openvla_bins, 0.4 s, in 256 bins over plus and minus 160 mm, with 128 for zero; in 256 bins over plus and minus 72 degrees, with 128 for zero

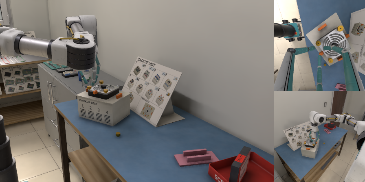R -232 -46 1378, -1 94 35, 100 3 -7, 34, tips 0 -23 199, 20 12 199, -20 12 199. Base. Camera 1463, 1 -94 -35

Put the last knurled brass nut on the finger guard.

173 148 75 129 69 106 50 128 128 128 128 128 128 128 128 128 128 128 128
